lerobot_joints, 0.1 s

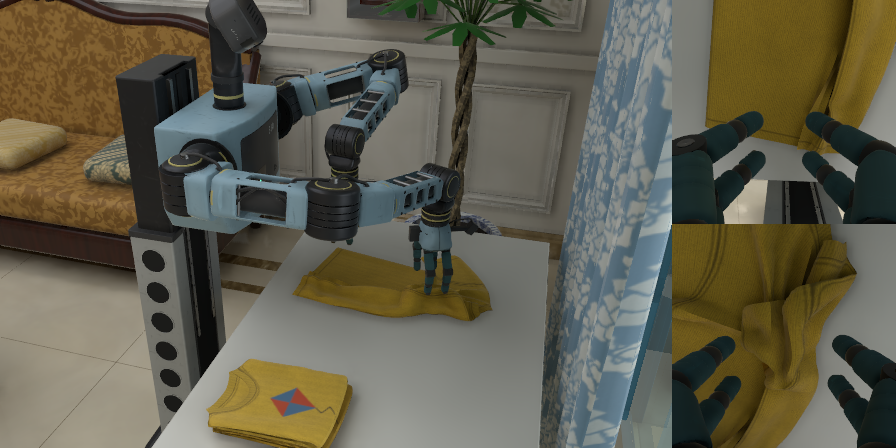R joints 91 10 -100 77 -87 80 -47, 490 11 836, 0 0 -100, 41 -91 0, 75, tips 18 -46 131, 19 45 131, -19 46 131, -19 -45 131. L joints 107 35 -105 138 -85 76 13, 280 72 876, 0 -1 -100, 4 -100 1, 32, tips 19 24 131, 19 -24 131, -19 -23 131, -19 24 131. Torso joints 618. Base. Camera 637 -1226 1623, -25 85 -47, 96 28 0
{"right_j1.pos": 91.1, "right_j2.pos": 9.7, "right_j3.pos": -100.2, "right_j4.pos": 77.2, "right_j5.pos": -86.7, "right_j6.pos": 80.5, "right_j7.pos": -47.0, "right_grip.pos": 67, "right_thumb_x.pos": 18.4, "right_thumb_y.pos": -45.6, "right_thumb_z.pos": 131.2, "right_index_x.pos": 18.6, "right_index_y.pos": 45.4, "right_index_z.pos": 131.1, "right_middle_x.pos": -18.6, "right_middle_y.pos": 45.5, "right_middle_z.pos": 131.0, "right_ring_x.pos": -18.6, "right_ring_y.pos": -45.1, "right_ring_z.pos": 130.6, "left_j1.pos": 106.5, "left_j2.pos": 34.8, "left_j3.pos": -105.2, "left_j4.pos": 137.8, "left_j5.pos": -85.2, "left_j6.pos": 75.7, "left_j7.pos": 13.1, "left_grip.pos": 28, "left_thumb_x.pos": 18.6, "left_thumb_y.pos": 24.2, "left_thumb_z.pos": 130.9, "left_index_x.pos": 18.6, "left_index_y.pos": -23.7, "left_index_z.pos": 130.8, "left_middle_x.pos": -18.6, "left_middle_y.pos": -23.4, "left_middle_z.pos": 130.8, "left_ring_x.pos": -18.6, "left_ring_y.pos": 23.7, "left_ring_z.pos": 130.9, "t1.pos": 617.7, "forward.pos": 0.0, "left.pos": 0.0, "turn_left.pos": 0.0}

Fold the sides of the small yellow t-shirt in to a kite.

{"right_j1.pos": 91.1, "right_j2.pos": 9.6, "right_j3.pos": -100.2, "right_j4.pos": 77.1, "right_j5.pos": -86.7, "right_j6.pos": 80.5, "right_j7.pos": -47.1, "right_grip.pos": 67, "right_thumb_x.pos": 18.4, "right_thumb_y.pos": -46.1, "right_thumb_z.pos": 130.9, "right_index_x.pos": 18.6, "right_index_y.pos": 45.5, "right_index_z.pos": 131.0, "right_middle_x.pos": -18.6, "right_middle_y.pos": 46.2, "right_middle_z.pos": 130.8, "right_ring_x.pos": -18.6, "right_ring_y.pos": -45.4, "right_ring_z.pos": 130.5, "left_j1.pos": 108.0, "left_j2.pos": 44.3, "left_j3.pos": -106.1, "left_j4.pos": 136.6, "left_j5.pos": -83.9, "left_j6.pos": 78.4, "left_j7.pos": 3.7, "left_grip.pos": 29, "left_thumb_x.pos": 18.6, "left_thumb_y.pos": 24.5, "left_thumb_z.pos": 130.9, "left_index_x.pos": 18.6, "left_index_y.pos": -23.9, "left_index_z.pos": 130.7, "left_middle_x.pos": -18.6, "left_middle_y.pos": -24.1, "left_middle_z.pos": 130.8, "left_ring_x.pos": -18.6, "left_ring_y.pos": 24.6, "left_ring_z.pos": 130.7, "t1.pos": 617.7, "forward.pos": -0.1, "left.pos": -0.2, "turn_left.pos": 0.0}
